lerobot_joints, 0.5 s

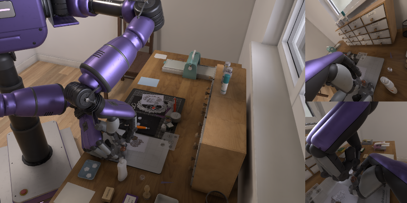R joints 71 -20 -113 76 -165 79 -13, 646 409 783, 36 64 -68, 85 -52 -3, 24, tips 27 47 217, 27 117 219, 11 76 130, -17 70 116, -37 69 105. L joints 99 38 -117 107 81 -103 169, 649 415 862, 0 1 -100, 19 -98 -1, 18, tips 26 -59 218, 41 -102 220, 11 -104 219, -17 -71 110, -37 -70 100. Torso joints 480. Camera 1391 147 1684, -69 39 -61, 47 88 4
{"right_j1.pos": 70.6, "right_j2.pos": -20.5, "right_j3.pos": -112.9, "right_j4.pos": 75.5, "right_j5.pos": -164.7, "right_j6.pos": 79.0, "right_j7.pos": -12.6, "right_grip.pos": 14, "right_thumb_x.pos": 26.6, "right_thumb_y.pos": 46.6, "right_thumb_z.pos": 217.4, "right_index_x.pos": 26.7, "right_index_y.pos": 117.1, "right_index_z.pos": 219.4, "right_middle_x.pos": 11.2, "right_middle_y.pos": 75.8, "right_middle_z.pos": 129.7, "right_ring_x.pos": -17.1, "right_ring_y.pos": 70.3, "right_ring_z.pos": 115.8, "right_little_x.pos": -37.3, "right_little_y.pos": 68.7, "right_little_z.pos": 104.5, "left_j1.pos": 99.2, "left_j2.pos": 38.3, "left_j3.pos": -116.9, "left_j4.pos": 106.9, "left_j5.pos": 81.0, "left_j6.pos": -103.3, "left_j7.pos": 169.4, "left_grip.pos": 11, "left_thumb_x.pos": 25.7, "left_thumb_y.pos": -59.3, "left_thumb_z.pos": 218.3, "left_index_x.pos": 41.4, "left_index_y.pos": -102.4, "left_index_z.pos": 219.8, "left_middle_x.pos": 11.1, "left_middle_y.pos": -104.3, "left_middle_z.pos": 219.2, "left_ring_x.pos": -17.2, "left_ring_y.pos": -71.1, "left_ring_z.pos": 110.5, "left_little_x.pos": -37.1, "left_little_y.pos": -69.6, "left_little_z.pos": 99.8, "t1.pos": 480.1}

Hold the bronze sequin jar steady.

{"right_j1.pos": 70.6, "right_j2.pos": -20.5, "right_j3.pos": -112.9, "right_j4.pos": 75.4, "right_j5.pos": -164.7, "right_j6.pos": 79.0, "right_j7.pos": -12.5, "right_grip.pos": 8, "right_thumb_x.pos": 25.8, "right_thumb_y.pos": 53.3, "right_thumb_z.pos": 217.4, "right_index_x.pos": 27.0, "right_index_y.pos": 108.1, "right_index_z.pos": 219.5, "right_middle_x.pos": 11.1, "right_middle_y.pos": 76.0, "right_middle_z.pos": 130.1, "right_ring_x.pos": -17.1, "right_ring_y.pos": 70.3, "right_ring_z.pos": 115.8, "right_little_x.pos": -37.0, "right_little_y.pos": 68.7, "right_little_z.pos": 104.6, "left_j1.pos": 98.2, "left_j2.pos": 38.2, "left_j3.pos": -117.1, "left_j4.pos": 106.6, "left_j5.pos": 80.2, "left_j6.pos": -102.6, "left_j7.pos": 169.6, "left_grip.pos": 2, "left_thumb_x.pos": 26.2, "left_thumb_y.pos": -63.7, "left_thumb_z.pos": 217.3, "left_index_x.pos": 40.8, "left_index_y.pos": -99.6, "left_index_z.pos": 219.0, "left_middle_x.pos": 11.0, "left_middle_y.pos": -103.1, "left_middle_z.pos": 218.7, "left_ring_x.pos": -17.3, "left_ring_y.pos": -71.4, "left_ring_z.pos": 110.0, "left_little_x.pos": -36.4, "left_little_y.pos": -69.5, "left_little_z.pos": 99.9, "t1.pos": 480.1}
